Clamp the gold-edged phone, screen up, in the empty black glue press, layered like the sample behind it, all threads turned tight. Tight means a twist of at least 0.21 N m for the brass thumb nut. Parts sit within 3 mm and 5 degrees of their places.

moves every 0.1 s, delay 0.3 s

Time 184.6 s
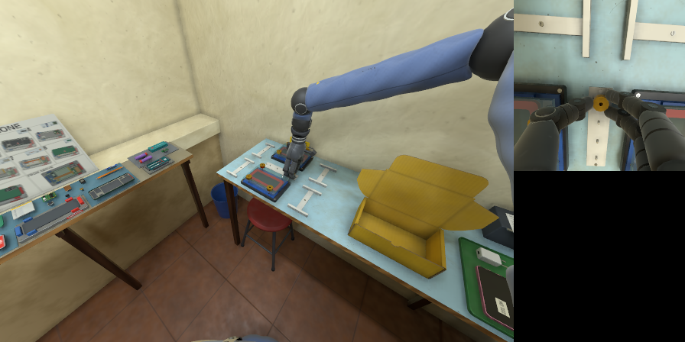C541 R544640411500600500438500421018t500479676i515519678m485519678e615507341

R499471499500482500500e496480493
R499474499500466500500e491475492
R497477499500456500500e488475493
R497482497500452500500e488478494
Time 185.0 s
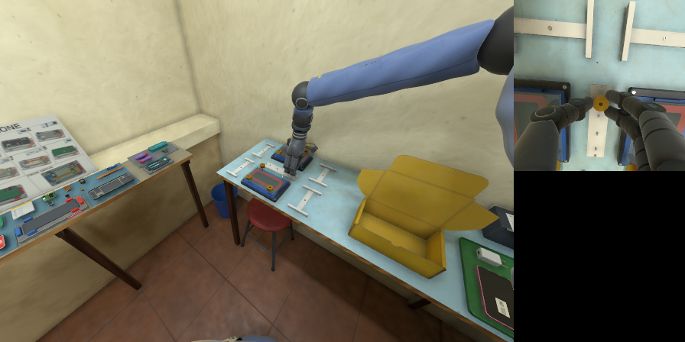C541 R545632411500600500448500415018t500479676i515519678m485519678e615501339

R496485496500449500500e487478494
R494488494500448500500e485479494
R492489493500448500500e484480494
R491491492500449500500e484481495
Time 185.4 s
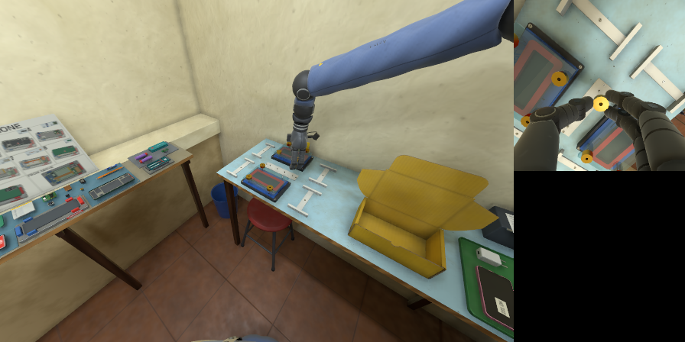C541 R544624410500600500517500401018t500479676i515519678m485519678e610490335

R491494492500448500500e483482495
R491496491500448500500e482483496
R490497490500447500500e481484496
R490497490500448500500e481485496
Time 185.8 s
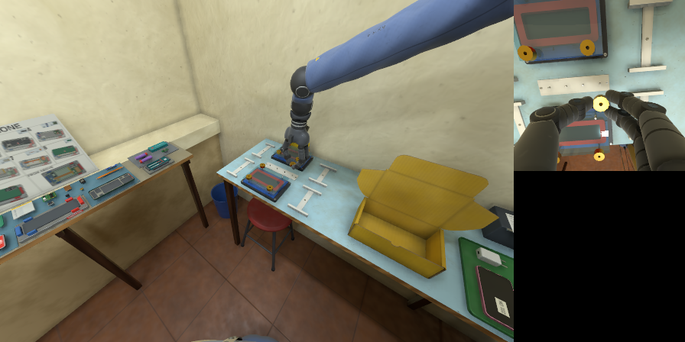C541 R540621407500600500582500443018t500479676i515519678m485519678e603480332

R489498490500448500500e480486496
R489499490499448501500e479486496
R489498490499451501500e488493498
R489498489500457500500e510510505
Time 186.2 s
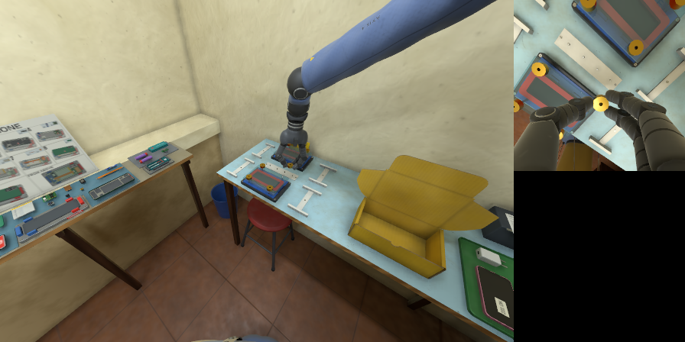C541 R536621403500600500598500519018t500479676i515519678m485519678e594472329

R490499490500464500500e523522509
R492500492500473500500e523524510
R493499494500482500500e515518508
R495498496500492500500e507510505
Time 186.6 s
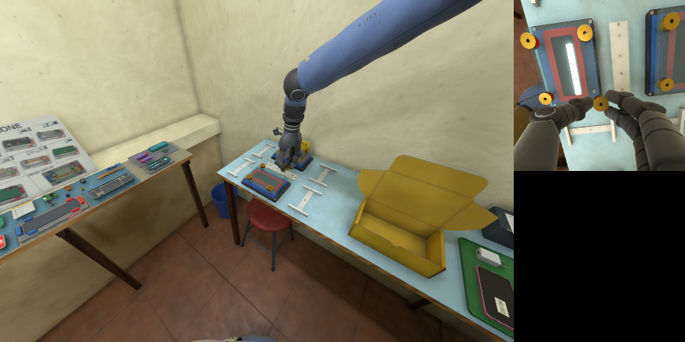C541 R532621399500600500566500575018t500479676i515519678m485519678e596473330

R497498498500498500500e501505503
Re500503503
hold
R499500500
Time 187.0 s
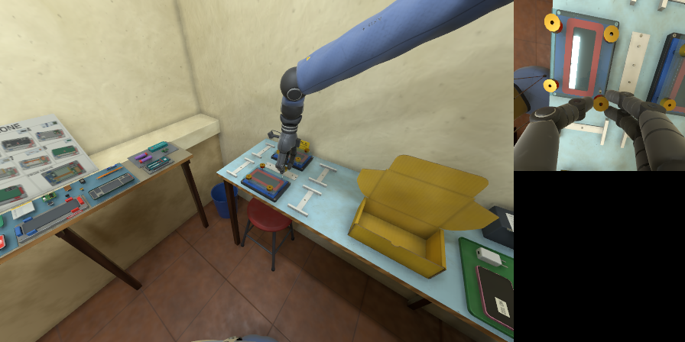C541 R530621397500600500552500585018t500479676i515519678m485519678e600477331

R498502500
R497503500
R496503500
R496503500
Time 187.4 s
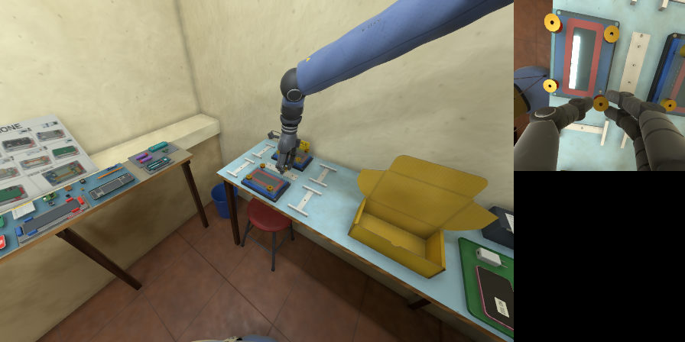C541 R530622398500600500553500585018t500479676i515519678m485519678e599478332

R498504500
R499504500
R499504500
R499504499
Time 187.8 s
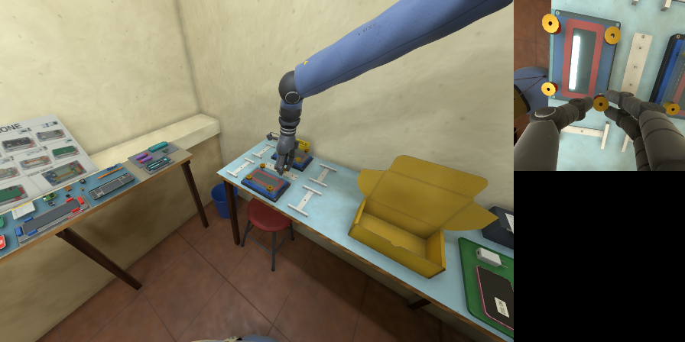C541 R529624398500600500553500585018t500479676i515519678m485519678e599479333

R499504499
R499504499
R499504499
R499504499
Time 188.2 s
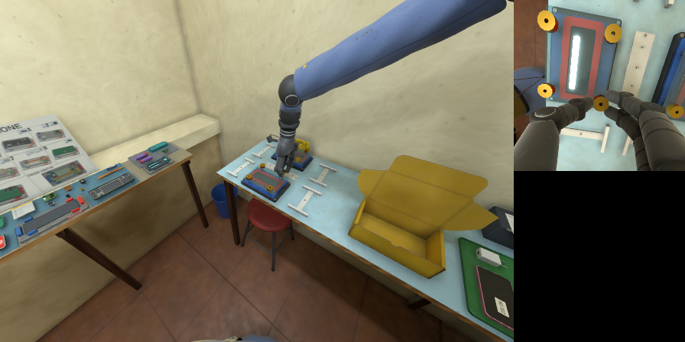C541 R529626398500600500553500585018t500479676i515519678m485519678e599481334

R499504499
R499504499
R499503499
R499501499
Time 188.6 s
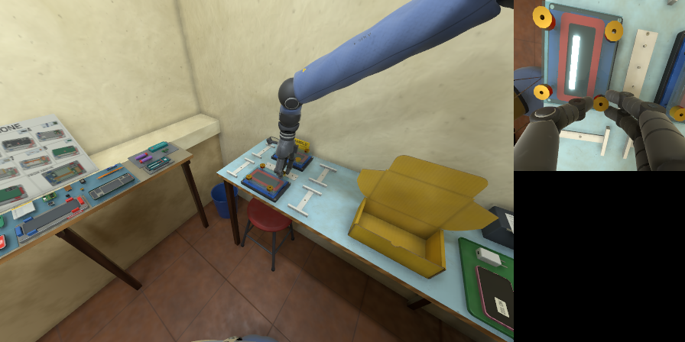C541 R529629398500600500553500585018t500479676i515519678m485519678e599482335

hold
hold
R498500500500520500500
R498500500500541500500
R498500500500548500500
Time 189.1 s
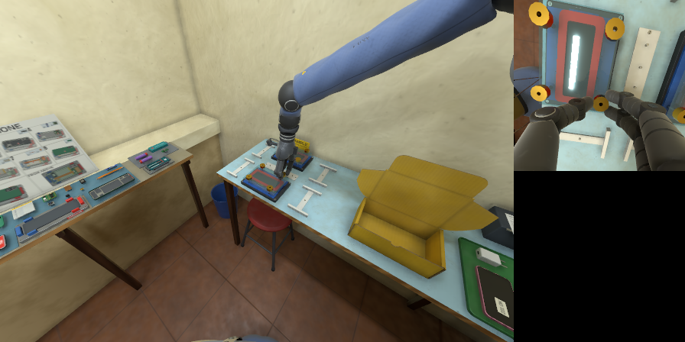C541 R529630398500600500553500585017t500479676i515519678m485519678e599483336

R498500500500549500500e510517506
R498500500500549500500
R498500500500549500500
R498500500500549500500
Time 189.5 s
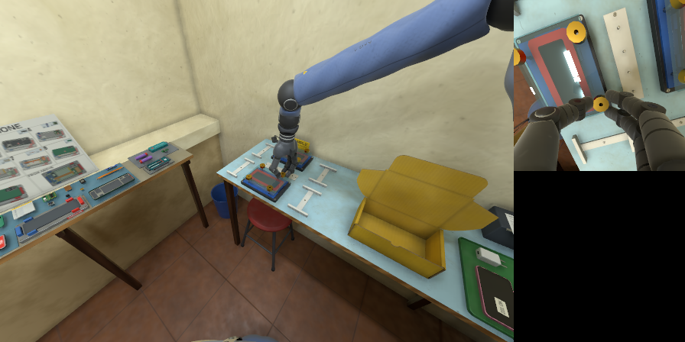C541 R529630398500600500594500534017t500479676i515519678m485519678e604489338

R498500500500549500500e508518506
R498500500500549500500
R498500500500549500500
R498500500500549500500
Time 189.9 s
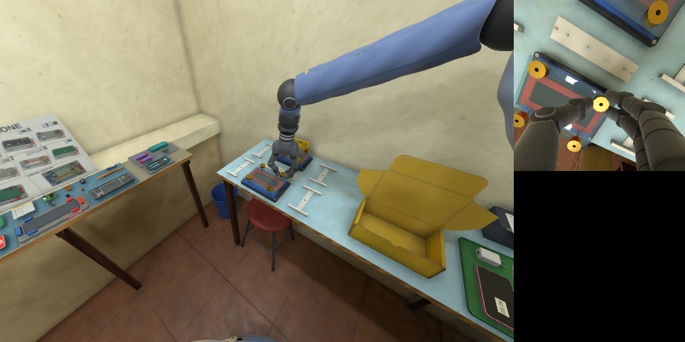C541 R529630399500600500592500462017t500479676i515519678m485520678e608496340

R498500500500549500500e506517505
R498499500500549500500
R499500499500549500500
R499500499500550500500e507517504
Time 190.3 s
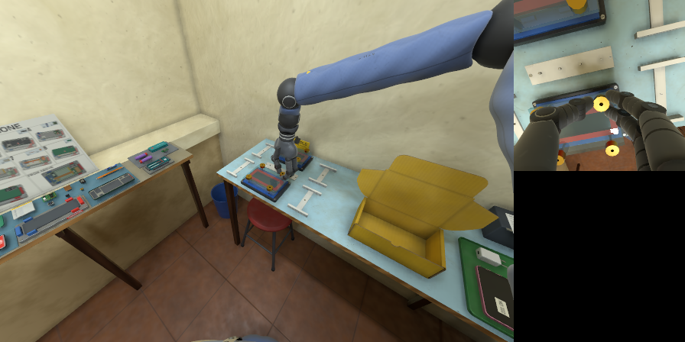C541 R529630399500600500543500410017t500480676i515519678m485520678e612503341

R499499499500550499500
R499500499500549499500
R499500499500549500500e506516503
R499499498500549500500
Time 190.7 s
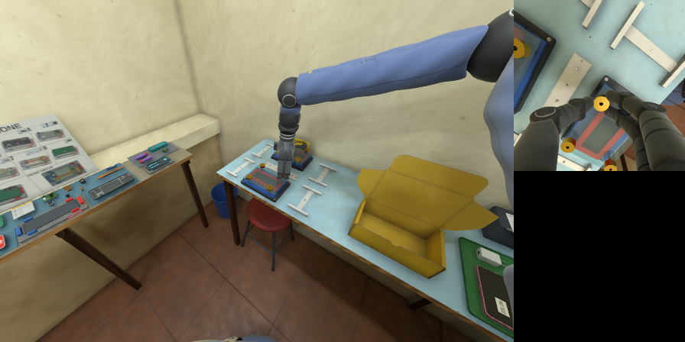C541 R529630399500600500470500405017t500480676i515519678m485519678e615509343

R499499498501549500500t500507498i500493498
R499500498501549500500e504514503
R499500498500549500500
R498499498500549500500
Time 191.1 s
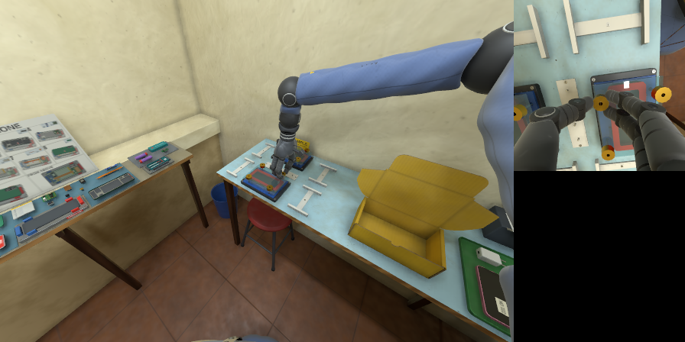C541 R530630399500600500414500450016t500479676i515519678m485518678e618515343

R498499498500548500500e503514503
R498500498500548500500
R498500498500547500500
R498499498500546500500e502511502
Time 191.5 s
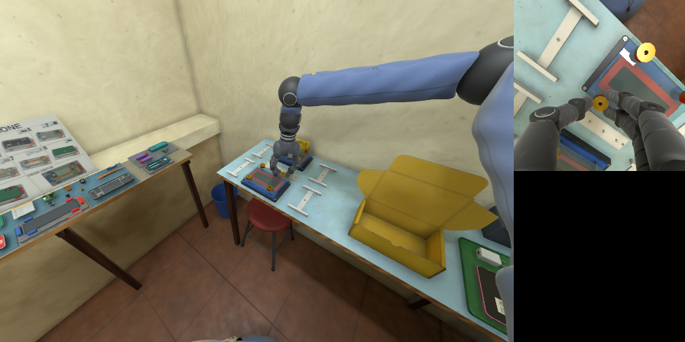C541 R530630399500600500402500521016t500479677i515518678m485517678e620520344

R498500498500545500500e498494499
R498499498500543500500e497492499
R498499498500544500500
R498500499500546500500e502511502
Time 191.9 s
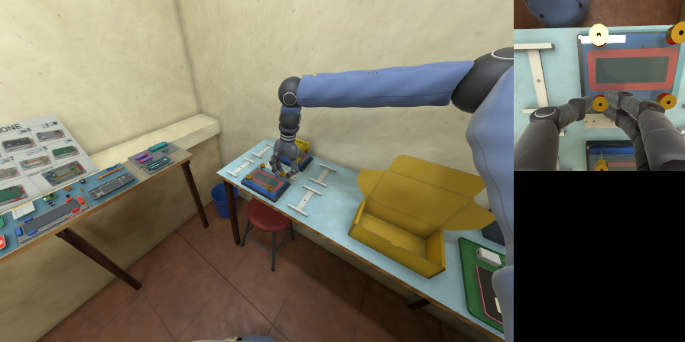C541 R530630398500600500439500579016t500479677i515517678m485517678e620522344

R498499499500539500500t500505499i500498499m500497499
R498499499500520500500t500501500i500499500m500499500e498500501
R499498499500504500500t500499500i500501500m500501500e497491499
R498498499500497500500t500497500i500503500m500503500e496489499
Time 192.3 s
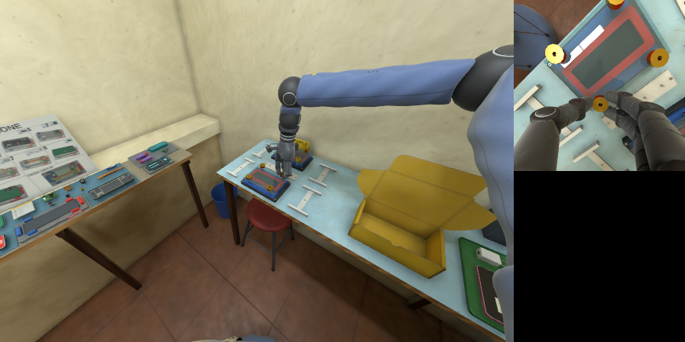C541 R529630398500600500499500600016t500479677i515517678m485518678e621523345

R498499499500488500500t500496500i500504500m500504500e496490499
R499498500500471500500t500496500i500505500m500504500
R500498499500459500500m500503500
R500499499500454500500i500503500e497490498
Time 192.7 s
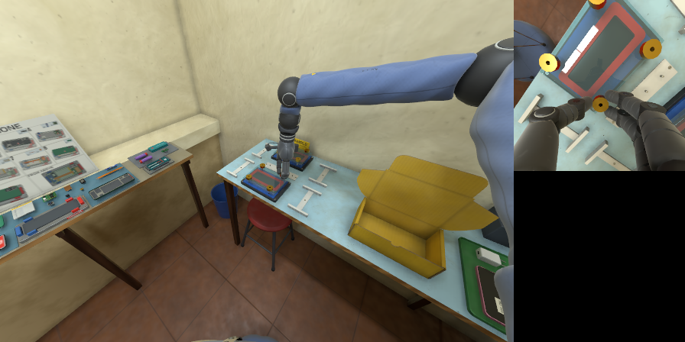C541 R529630398500600500495500600021t500476677i515519678m485521678e619519344

R500499500500453500500i500502500m500502500
R500498500500453500500m500501500e495488498
R500498500500452500500i500501500
R499498500500451500500
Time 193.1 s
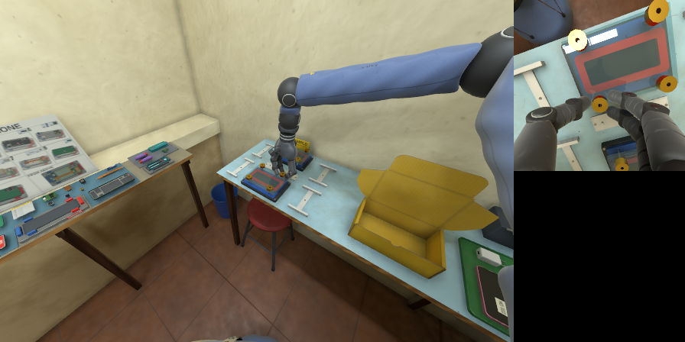C541 R529630398500600500434500576027t500474677i515523678m485524678e617514343

R499499500500451500500e495489498
R499499500500452500500
R499498500500453500500e494488498
R499499500500455500500e498495499
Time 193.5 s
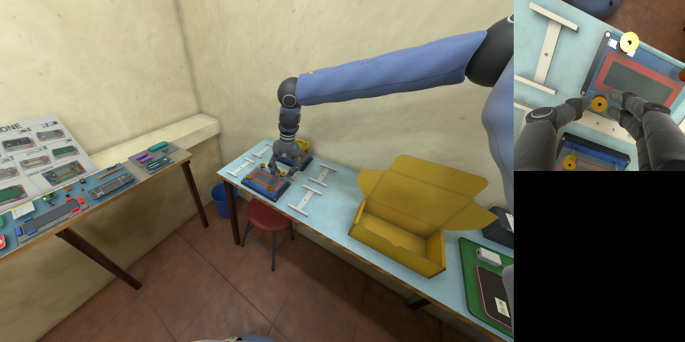C541 R530630398500600500401500512028t500474677i515524678m485524678e615508342

R499498500500457500500
R499499500500456500500
R498498500500454500500
R498499499500452500500e492487498
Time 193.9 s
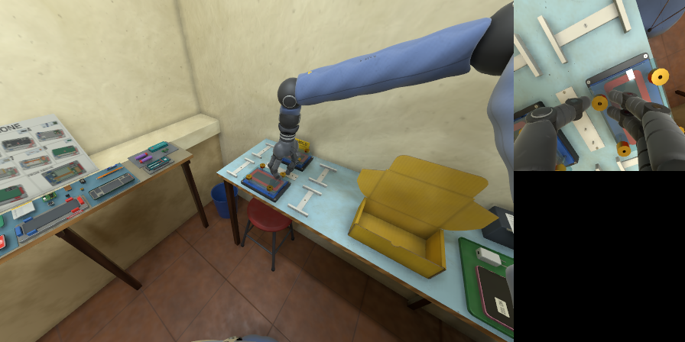C541 R530630399500600500416500446028t500474677i515524678m485524678e613504341

R498498500500451500500
R499498500500451500500
R499499499500452500500e490487497
R498498499500452500500
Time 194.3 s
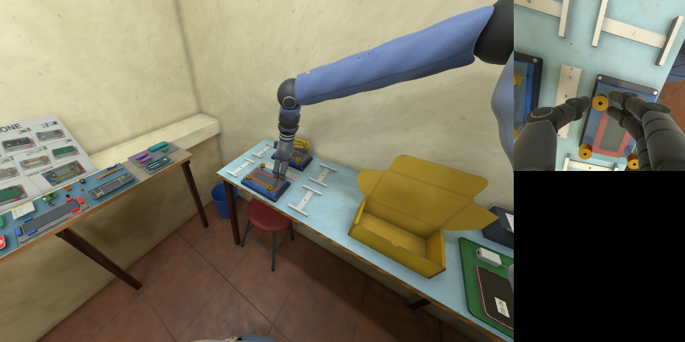C541 R529630399500600500473500404028t500474677i515524678m485524678e609498340

R498498499500451500500
R499498499500451500500e489486497
R499499498500451500500
R498499498500451500500e487486496
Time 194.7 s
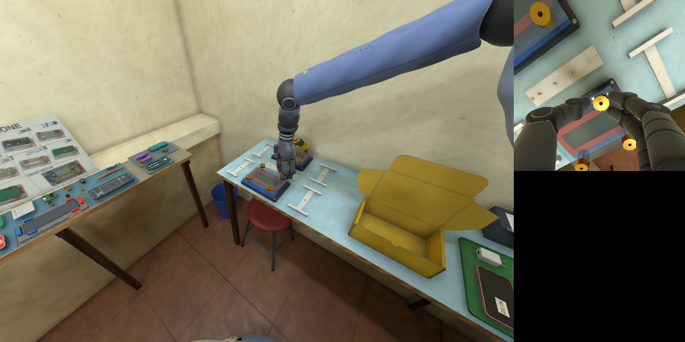C541 R529630399500600500545500411028t500474677i515524678m485524678e605492339

R498499498500451501500
R499498499500451501500e486486496
R499498499500450500500
R499498498500449500500
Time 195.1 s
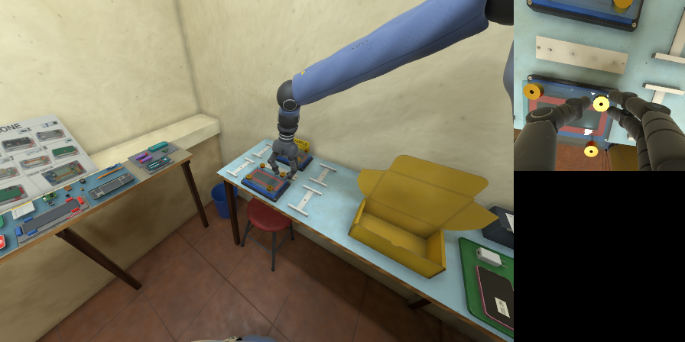C541 R529630399500600500594500465028t500474677i515524678m485524678e599484337

R499499498500449500500
R500498499500449500500t500506500i500495500m500495500e482486496
R500498499500449500500
R499499499500450500500t500506500m500495500
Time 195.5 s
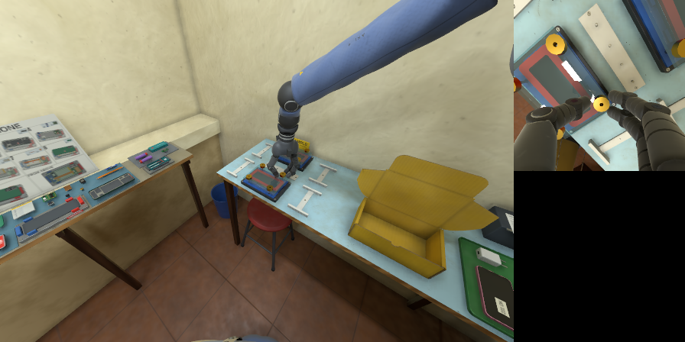C541 R529630398500600500592500540028t500474677i515524678m485524678e592477334

R499499499500466500500i500495500m500495500
R500499499500487500500t500501499i500495500m500500499
Rm500500499
Rt500503499i500500499m500497499
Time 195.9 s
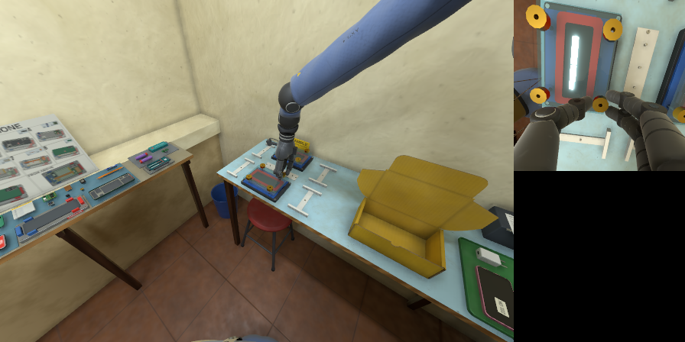C541 R529630398500600500546500589019t500478677i515519678m485521679e585472332

Rt500507498i500499499m500495499
Rt500510497i500497498m500493498
R499498499500502500500t500510497i500495499m500492498
R499498499500517500500
R498499500500536500500e530526511
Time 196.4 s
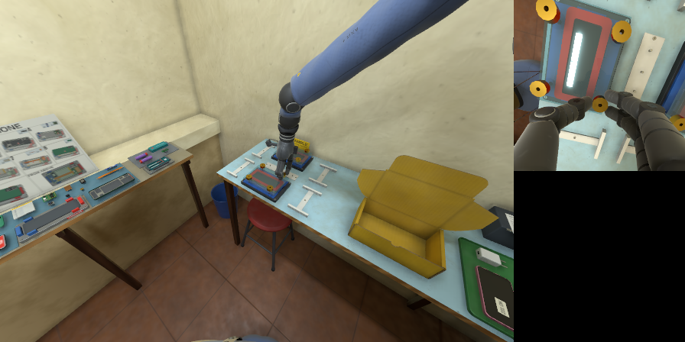C541 R529630398500600500545500590018t500479677i515518678m485520678e585472332

R498499500500546500500i500495498e551550518
R500499500500549500500m500491497e546550517
R499499499500549500500
R498499499500549499500
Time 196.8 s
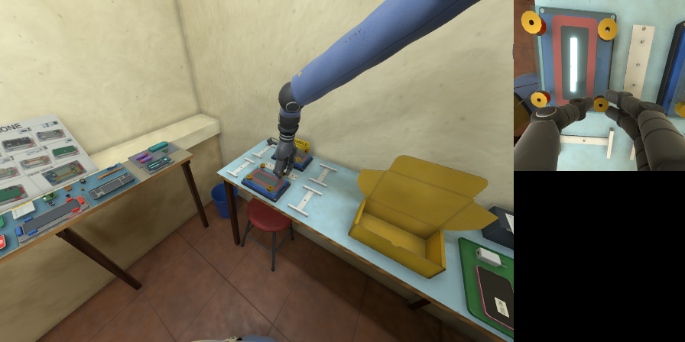C541 R529630398500600500573500568016t500480677i515517678m485521679e598482336

R498499499500549499500
R498499499500549499500
R499499499500549500500e509518505
R498499499500548500500
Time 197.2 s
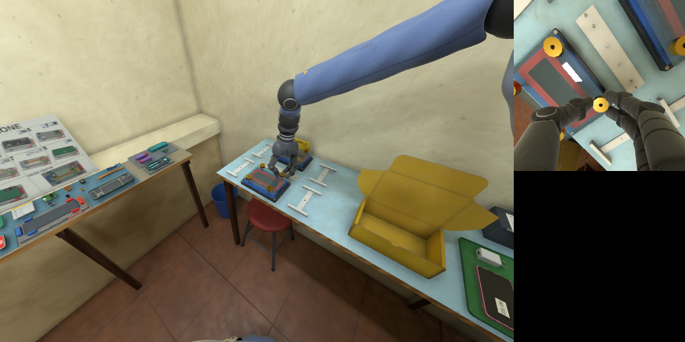C541 R529630399500600500600500500016t500480677i515517678m485520678e606493339

R498499499500548500500
R499499499500548500500e508517505
R499499499500547500500
R498499499500545499500
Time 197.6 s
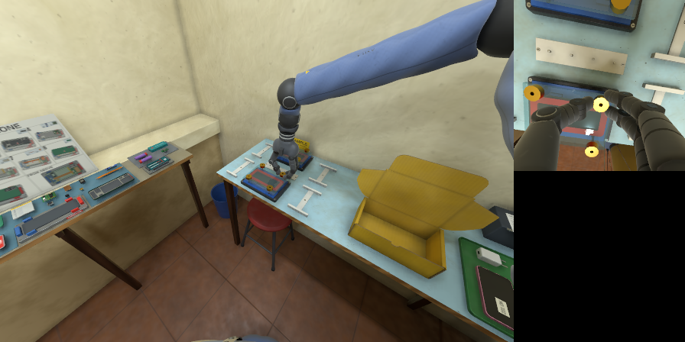C541 R529630399500600500574500433016t500480677i515517678m485520678e611500341

R498499498500544499500e501508503
R498499498500545500500e501504501
R498499498500547500500
R498499499500549500500
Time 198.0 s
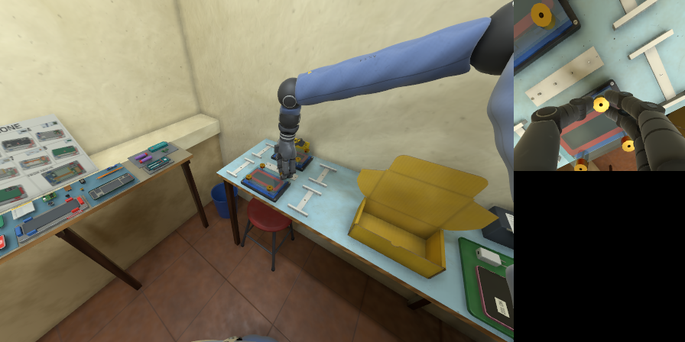C541 R529630399500600500512500401015t500480677i515517677m485520678e613505342

R498499499500549500500e506516504
R498499498500549500500
R497499499500549500500
R497499499500548500500e504514503
